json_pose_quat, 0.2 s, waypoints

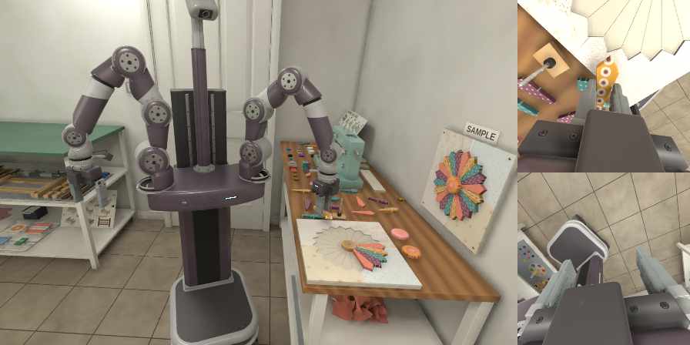R 92 -393 128, 1 0 -100, -56 -83 0, 94. L 247 399 70, -1 1 -100, 30 -95 -1, 24. Base. Camera 1017 -108 576, -88 29 -38, 30 95 3
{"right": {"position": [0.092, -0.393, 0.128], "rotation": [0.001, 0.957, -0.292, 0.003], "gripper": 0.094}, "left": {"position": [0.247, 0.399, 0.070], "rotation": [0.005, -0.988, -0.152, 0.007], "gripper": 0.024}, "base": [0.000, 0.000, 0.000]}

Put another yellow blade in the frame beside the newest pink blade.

{"right": {"position": [0.093, -0.393, 0.128]}, "left": {"position": [0.310, 0.385, 0.069], "rotation": [0.002, -0.998, -0.066, 0.001], "gripper": 0.018}}
